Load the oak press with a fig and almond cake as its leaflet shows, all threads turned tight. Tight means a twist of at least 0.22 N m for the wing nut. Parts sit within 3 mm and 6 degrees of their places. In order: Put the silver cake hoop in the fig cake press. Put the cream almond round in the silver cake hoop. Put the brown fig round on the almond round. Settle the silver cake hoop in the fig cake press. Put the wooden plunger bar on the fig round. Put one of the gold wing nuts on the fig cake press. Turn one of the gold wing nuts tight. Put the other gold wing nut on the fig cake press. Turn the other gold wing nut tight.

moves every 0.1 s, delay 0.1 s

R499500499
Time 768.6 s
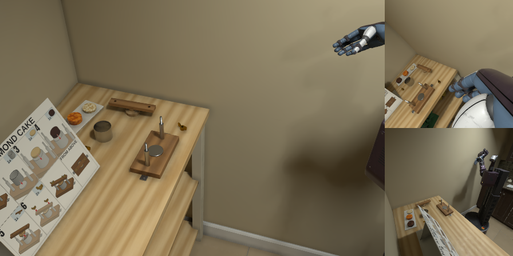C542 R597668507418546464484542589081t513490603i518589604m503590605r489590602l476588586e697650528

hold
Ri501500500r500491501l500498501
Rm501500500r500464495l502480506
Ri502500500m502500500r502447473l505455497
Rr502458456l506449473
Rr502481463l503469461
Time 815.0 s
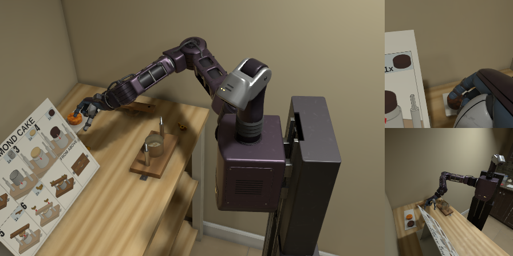C542 R404755538444574463445500583046t513499605i512579605m505536562r492534555l482533550e499711568

R478528555499505503500
R478529552499505502500
R477531547499505502500
R476534534499504502500
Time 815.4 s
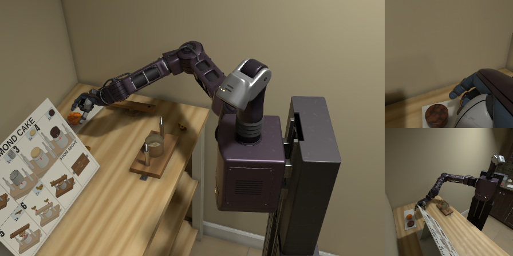C542 R395766559440572465450500587046t513499605i512579605m505536562r492534555l482533550e497714568

R476535521499503501500
R480531507500502501500
R485523498
R492512495
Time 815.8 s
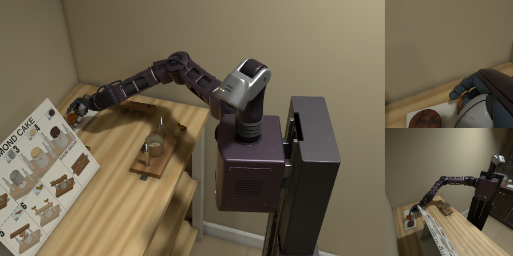C542 R387779567438571466453500588046t513499605i512579605m505536562r492534555l482533550e488721563

R498504497
hold
R501499498
hold
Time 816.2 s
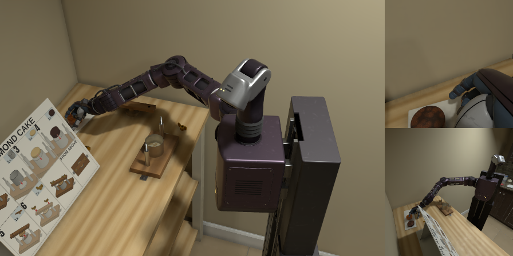C542 R386781566437571467453500588046t513499605i512579605m505536562r492534555l482533550e486724561

hold
R493505500e488499492
R485511500e481505485
R480515498
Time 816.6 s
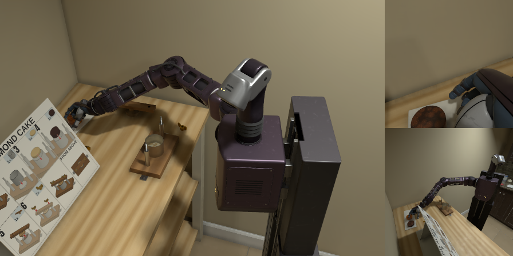C542 R384782566437570467453500588046t513499605i512579605m505536562r492534555l482533550e485724560

R483518496
R487517496
R491514495
R495508496
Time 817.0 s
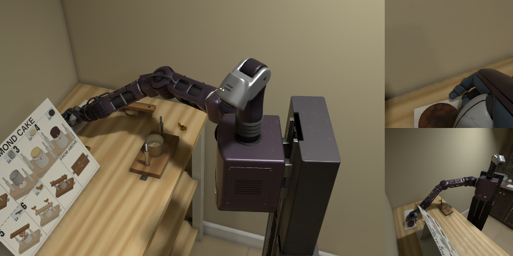C542 R377789565437571467453500588046t513499605i512579605m505536562r492534555l482533550e476728553

hold
R501499499
hold
hold
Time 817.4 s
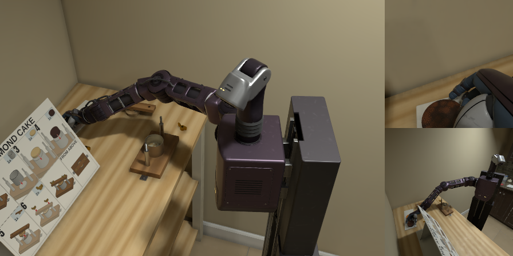C542 R376791565437571467453500588046t513499605i512579605m505536562r492534555l482533550e474731550

Rt500504500i500495500
hold
Rt500504500i500495500
Rt500504500i500495500
Ri500495500
Rt500503500i500495500
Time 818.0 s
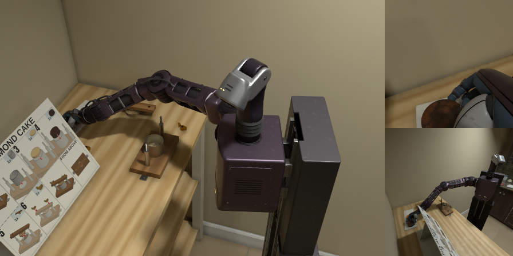C542 R376791565437571467453500588037t513504605i512572605m505536562r492534555l482533550e475731551

Rt500503500i500495500
R501499499t500502500i501497500
Rt500506500i501493500m500500498r500500499l500500499
Rt500509500i501492500m500500497r500500497l501500498
Rt500510499i500491499
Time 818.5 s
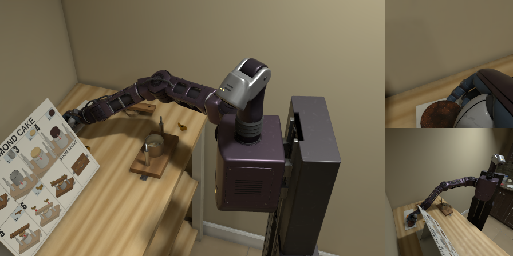C542 R376791565437571467453500588035t513506605i513569605m505536561r492534555l482533549e475731551

Ri500491499m500500497l501500498
Ri501490499m500500497r500500498l500500498
Rt501509500i501491499r500500498l500500498
Rm500500497r500500498l500500498
hold
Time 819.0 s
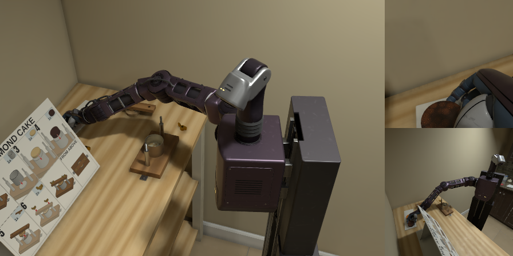C542 R376791565437571467453500588033t513507604i513568605m505536557r492534551l482533546e475731550

Rm500500497r500500498l500500498
hold
R502499499
Rm500501499r500501499l500501499
hold
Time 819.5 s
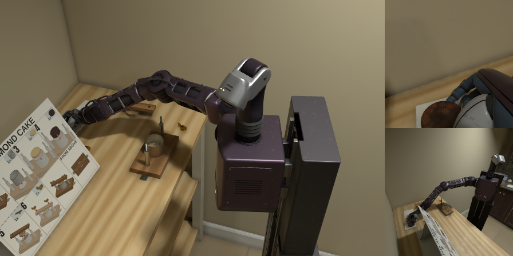C542 R376791565437571467453500588032t513507605i513567605m505536554r492533549l482533544e475731551

R501498499500500499500
hold
R501497499m500501500r499501499l500501499
R502490499
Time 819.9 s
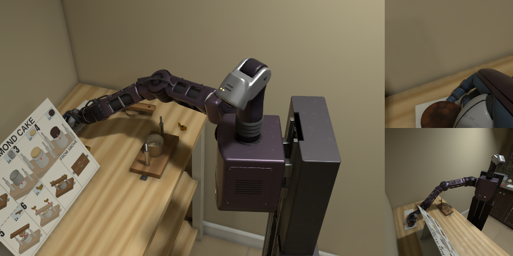C542 R376791565438571467453500588033t513507605i513567605m505537553r492534548l482534543e474730550

R503481499
R509475497
R518473494
R530472496500497501500
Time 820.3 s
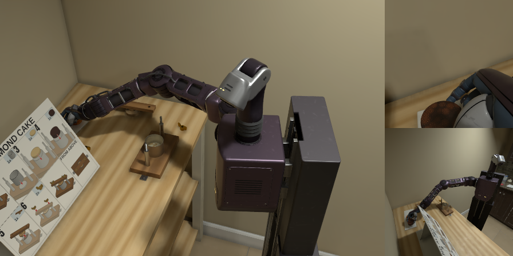C542 R377786565438571467453500588033t513507605i513567605m505538553r491535547l482535543e477726553

R541471500500494500500e543479532
R550469506500489500500e552475533
R555467506499486500500
R553465494499484500500
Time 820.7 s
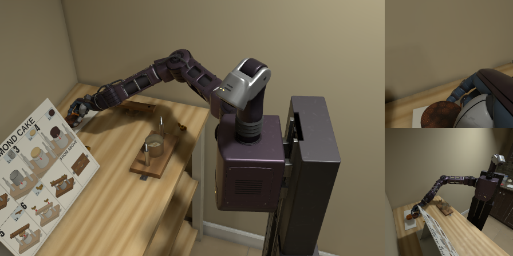C542 R391775565440571463447500585033t513507605i513567605m505538553r491535547l482535543e492718565

R546465476499484500500
R536467457500484500500
R527470446500486500500
R519473439500487499500
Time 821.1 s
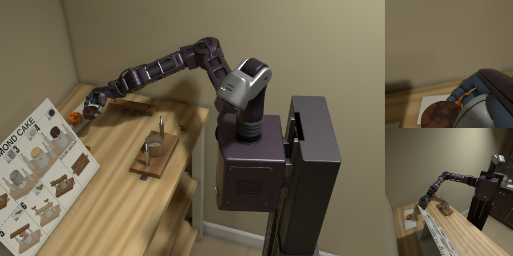C542 R410762558448571452432500573033t513507605i513567605m505538553r491535547l482535543e512713573

R514476437500488499500
R511479438500489499500
R509481442499491500500
R506484452499493500500
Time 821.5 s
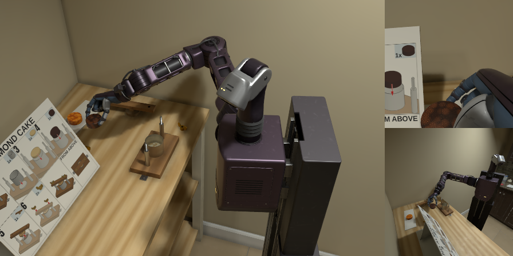C542 R416752535457571445421500562033t513507605i513567605m505538553r491535547l482535543e515712573

R505488464500495500500
R503494479500496500500
hold
hold
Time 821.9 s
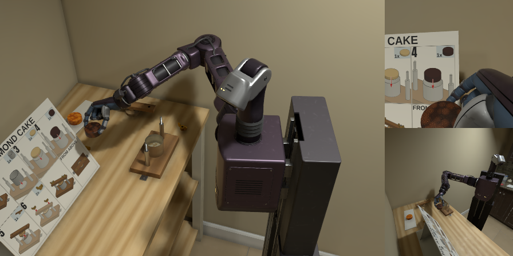C542 R419747520461571442417500556033t513507605i513567605m505538553r491535547l482535543e510710572

hold
R500499499
R500499499 B500500499
B499502492
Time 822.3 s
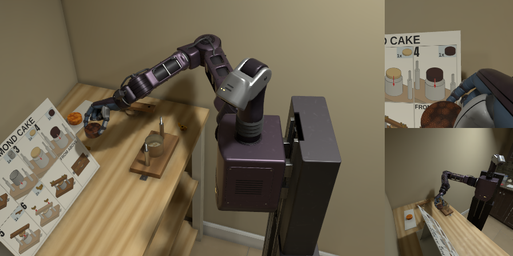C542 R419747520461571441417501555033t513507605i513567605m505538553r491535547l482535543e510710572

B497505479
B494508463
B492511449
B491514438
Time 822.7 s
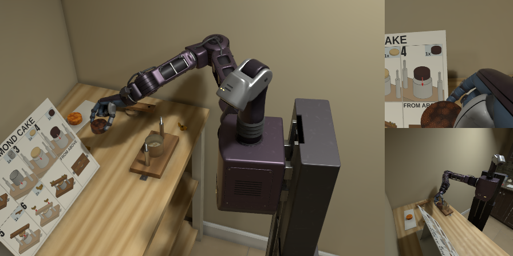C542 R424748527457571444421501561033t513507605i513567605m505538553r491535547l482535543e517710572

B491516430
B490517424
B489517421
B489517424
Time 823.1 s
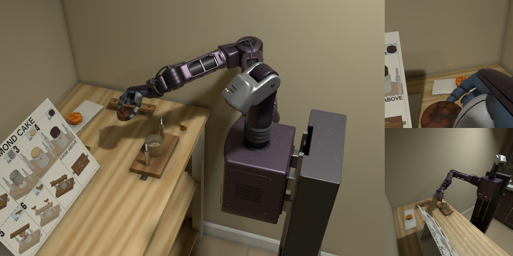C542 R445747543447571454435501576033t513507605i513567605m505538553r491535547l482535543e543710568

B490515431
B492514439
B493511451
B495508464
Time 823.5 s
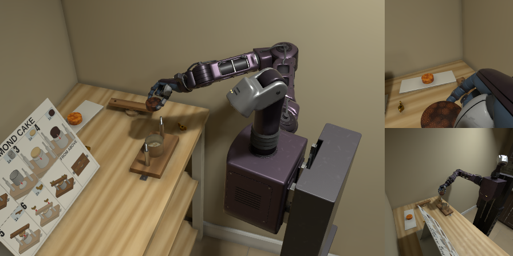C542 R467747553439571464450500587033t513507605i513567605m505538553r491535547l482535543e569710559

B497504480
hold
hold
hold
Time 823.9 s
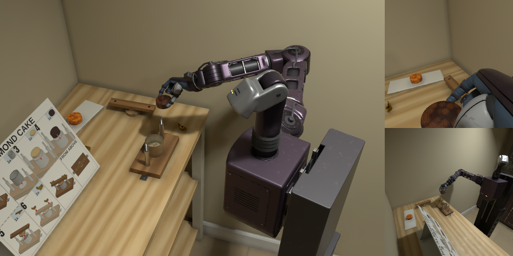C542 R473747555437571468455501589033t513507605i513567605m505538553r491535547l482535543e578710555

hold
hold
hold
hold
R507505493
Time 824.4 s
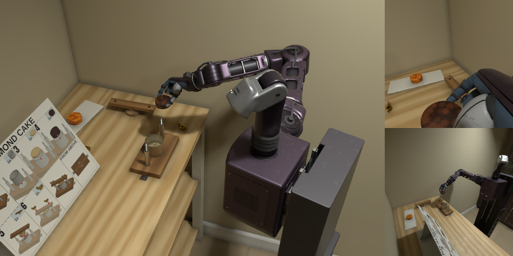C542 R473747555437571468455501589033t513507605i513567605m505538553r491535547l482535543e578710555

R516511486
R526519478
R530522474
R527521475500501500500
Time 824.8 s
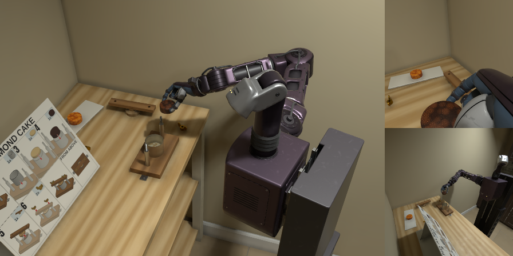C542 R478751551437571468455500589033t513507605i513567605m505538553r491535547l482535543e583713554

R520515481
R510508489500500500500
hold
R500501499
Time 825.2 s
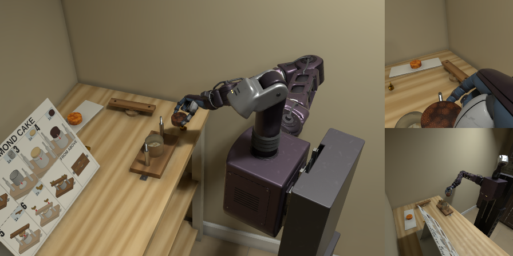C542 R487757544437571469456500590033t513507605i513567605m505538553r491535547l482535543e590717551

hold
hold
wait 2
R498500499
R498501500
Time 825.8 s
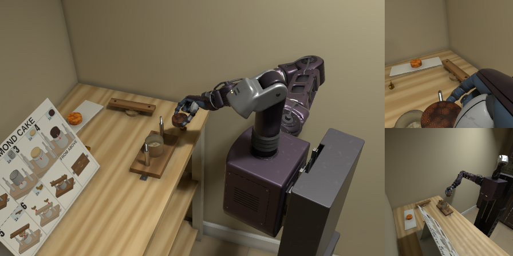C542 R487758544437571468455500589033t513507605i513567605m505538553r491535547l482535543e590717551

hold
hold
hold
R492504497
R483508495
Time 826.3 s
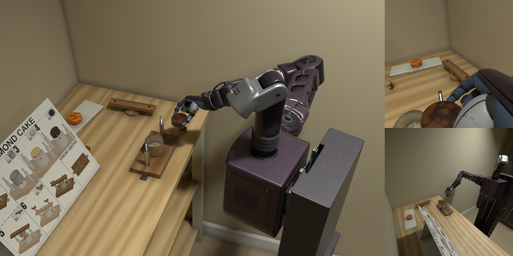C542 R486758544437571468455500589033t513507605i513567605m505538553r491535547l482535543e590717551

R474514493
R468516492
R466518491e453496512
R467517491
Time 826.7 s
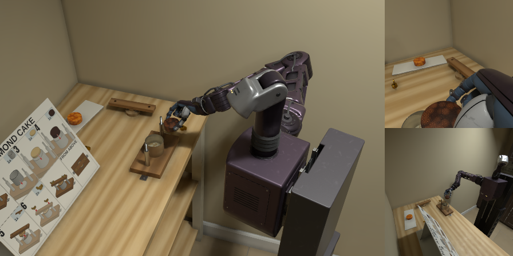C542 R478763542437571468455500589033t513507605i513567605m505538553r491535547l482535543e578715555

R471518492
R476519493
R485519495
R493516497
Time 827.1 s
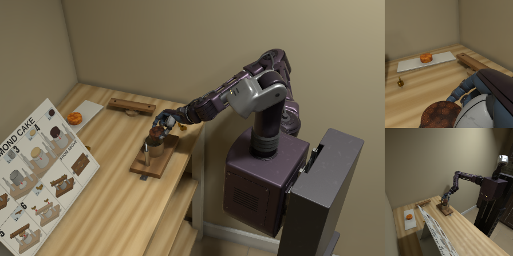C542 R466770540437571468455500589033t513507605i513567605m505538553r491535547l482535543e562716558

R498513499
R500510499t500507500i500494500r500501500e500512499
R500506499t500502500i500498500
Rt500499500i500501500r500499500
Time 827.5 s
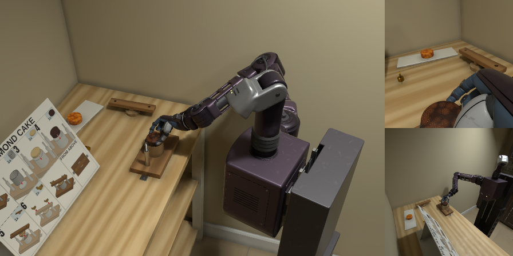C542 R464776539437571468455500589033t513507605i512567605m505538553r491535547l482535543e559720558

Rt500497500i500503500r500499500
Rt500495500i500505500
Rt500493500i500510500m500499504r500500503l500499501
Rt500497500i500511500m500498506r500499503l500499504
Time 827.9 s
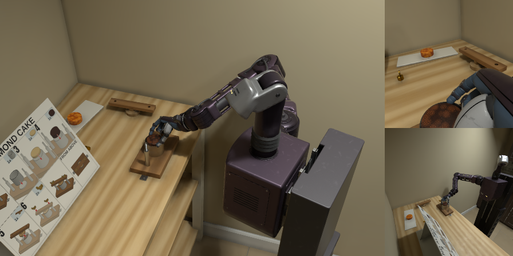C542 R464776539437571468455500589037t513504605i512569605m505538553r491535547l482535542e559721558

Ri500510499m500499506r500499506
Rt500502500i500503500m500500505l501499505
Ri500498500m500500504
Rr500500502l501499503
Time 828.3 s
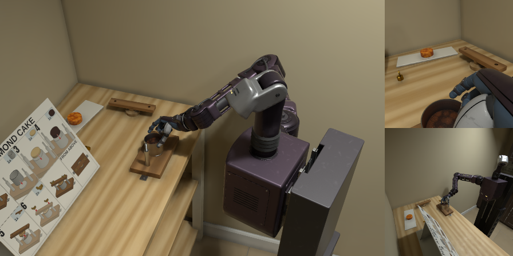C542 R464776539437571468455500589046t513501605i512581605m505537560r491534553l482533547e559721558

hold
Rr500500501l500500501
hold
R500500499501501499500t500494500i500506500
R500499499501501497500
R499498500502502494500i500504500
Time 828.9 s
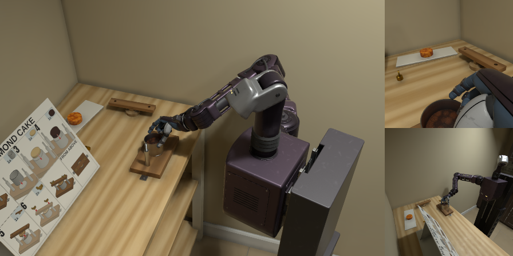C542 R465776539437571469456500590048t513498605i512581605m505536562r491534555l482533550e559721558

R498498500502503492500
R497498500503505490500
R497497501503505490500
R497497501503504490500
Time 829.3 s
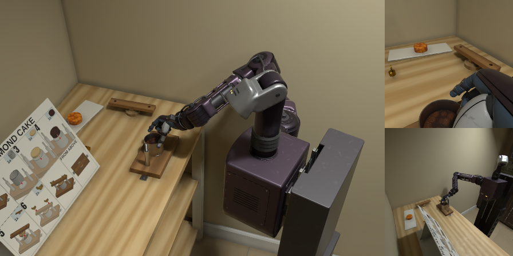C542 R464776540444579474460502592052t513496605i512583605m505536562r491534555l482533550e555718558

R499500500502503491500
R499503499502503493500
R499506499502503495500
R499507499501502496500
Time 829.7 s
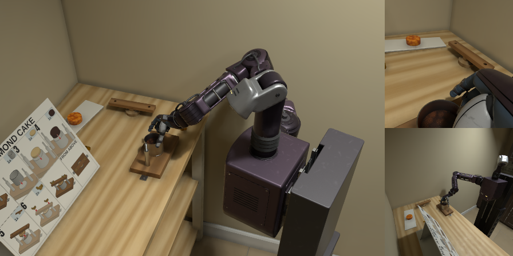C542 R464777540452585479465503593052t513496605i512583605m505536562r491534555l482533550e549715558

R500508499501501496500
R500506499
R500503499501501499500
hold
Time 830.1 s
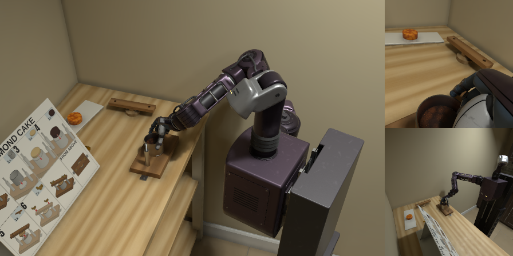C542 R464779541455587480466504594052t513496605i512583605m505536562r491534555l482533550e546716558

hold
hold
hold
R500500498
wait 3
Rt500505500i500495500
hold
Rt500504500i500495500
Rt500504500i500495500
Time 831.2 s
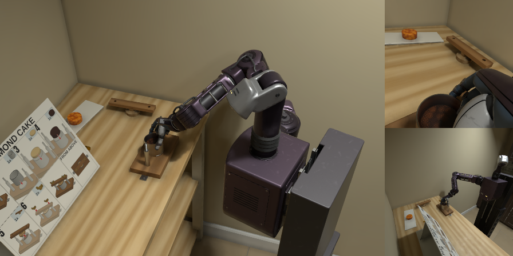C542 R464780540455587481467504594044t513500605i512577605m505536562r491534555l482533550e546716558

Rt500504500i500495500
Rt500499500i500495500
Rt500503500i500497500
Rt500509501i501493501m500500498r500500498l500501498
Rt501511501i501493501m500500497l501500498
Rt501511500i501491500r500500497l501500498
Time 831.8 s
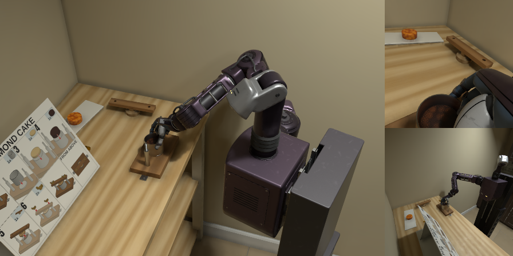C542 R464780540455587481467504594042t513502605i513575606m505536561r491534554l482533549e546716558

Rt500510500m500500497l501500498
Rr500500498
Rm500500497r500500498l500500498
hold
R501499498m500500497r500500498l500500498
R502499497
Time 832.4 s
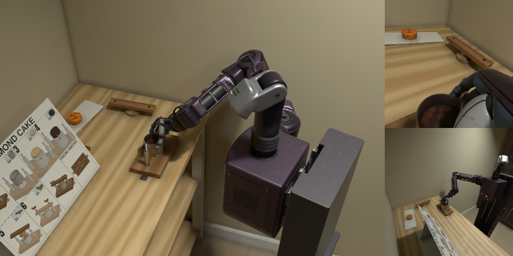C542 R464780540455587481467504594041t513502605i513575605m505536556r492533551l482533545e546716558

R502500496502500501500m500500498r500501498l500501498e500499500
R502500495504500503500e500501500
R503501495505500503500
R503501495505500503500t501509500i500491500m500501499r500501499l500501499
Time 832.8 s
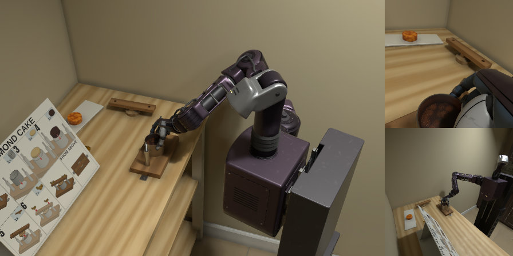C542 R464780539453587483467500594041t513502605i513575605m505536554r492534549l482534543e546716557

R502501496
R502500496502500502500
hold
Rr500501499
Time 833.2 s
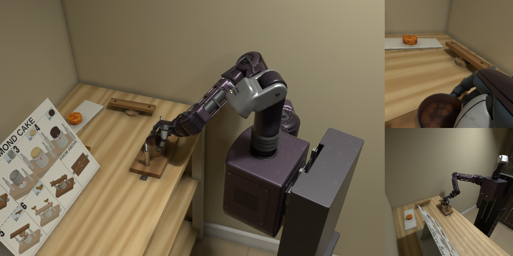C542 R465780538450586487467495594041t513503605i513575605m505537553r492535548l482535543e545718557

R501499498
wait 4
R501499497
hold
hold
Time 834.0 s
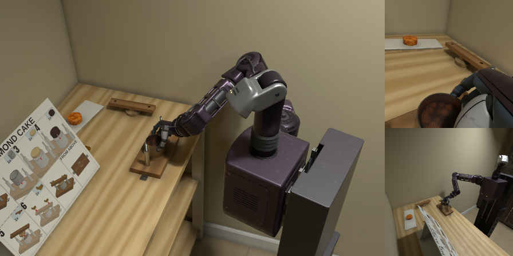C542 R465780538450586487467495594041t513503604i513576605m505537553r492536547l482535543e546718557

hold
R501500497499500499500
R500500497498500498500
R500499498497500498500
R500499498497500498500
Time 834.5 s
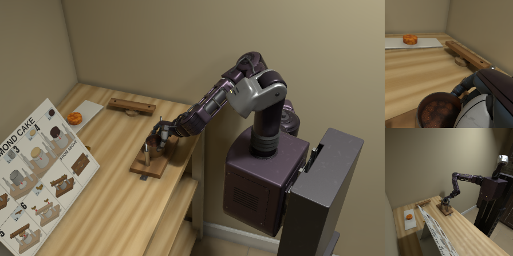C542 R465780538451586486467496594040t513504605i513577605m505537553r492536547l482535543e545718557

hold
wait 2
R500500498
R500500499501500500500
R499500500
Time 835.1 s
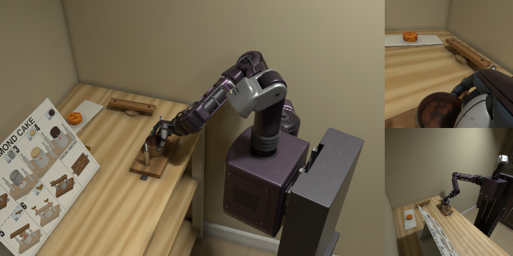C542 R465780538453587484467499594040t513504605i513577605m505537553r492536547l482535543e546717557

R499500500501500501500
Rt501506500i500488500
Rt501505500i501491500
Rt500502500i500498500
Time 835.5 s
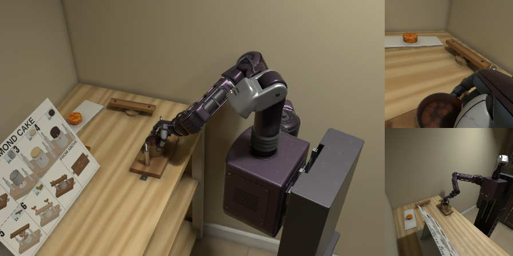C542 R465780538452586485467498594041t513503604i512576605m505537553r492536547l482535543e546718557

Rt500499500i500502500
Rt500498500i500504500
Rt500496500i500505500
Rt500494500i501507500m500499504r500500503l500500502
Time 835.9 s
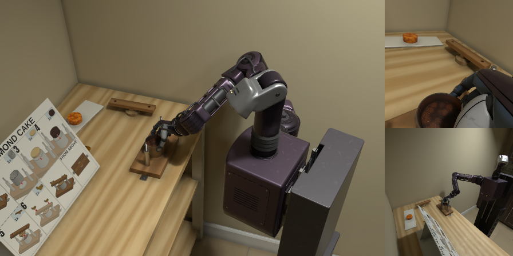C542 R465780538452586485467498594044t513502604i512578605m505537553r492536547l482535543e546718557

Ri501504500m500500505r500499503l500499502
Ri500501500m500500505r500498506l500498505
Rm500500505r500499503l500499503
Rm500500504r500500503
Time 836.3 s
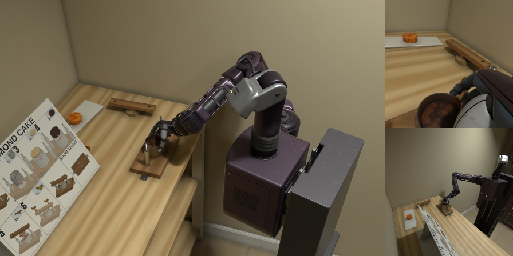C542 R465780538452586485467498594052t513496604i513584605m505537558r492535551l482534545e545718557

Rm500500503r500500502l501500501
Rr500499503l501500503
Rr500500502l501499502
Rr500500501l500500502
R501496499
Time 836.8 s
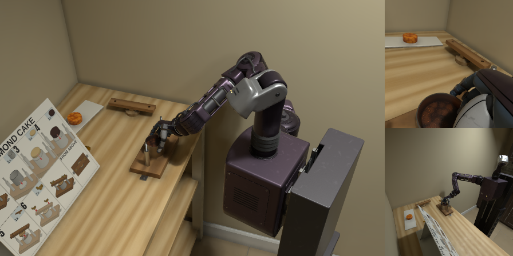C542 R465780538452586485467498594052t513496604i512583605m505537562r492534555l482533549e546718557

R504489500
R507479501
R509471502e516482501
R510468502
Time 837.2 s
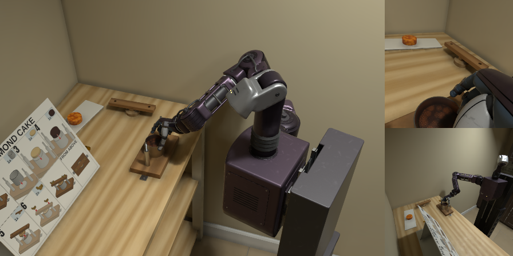C542 R466777539452586485467498594052t513496604i512583605m505537562r492534555l482533550e548716558

R509472501
R506480500
hold
R500497499
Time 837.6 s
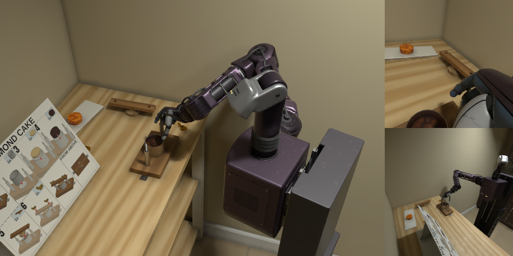C542 R470766540452586485467498594052t513496604i512583605m505537562r492534555l482533550e554710558

hold
hold
Rm500500501
Rt500498500i502502500m499500510
Rt500496500i505504500m499510528
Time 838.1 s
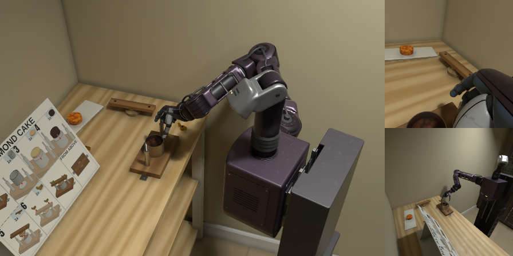C542 R470765540452586485467498594052t513496604i512583605m505537563r492534555l482533550e554710558

Rt500495499i506505499m499535539
Rt500496499i505503499m501546531
Rm501541514
Rm501523502
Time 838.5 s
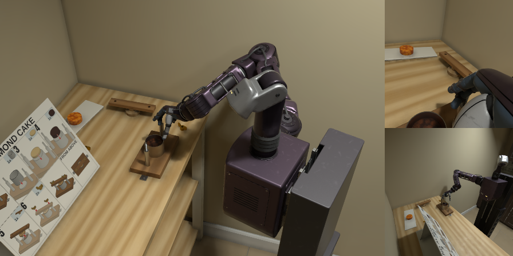C542 R470765540452586485467498594077t513491603i519586605m505574605r492534555l482533550e554710558

hold
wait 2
Rm500501500
R499495503500501499500t500516501i501490500m500489500
R496486509500505499500
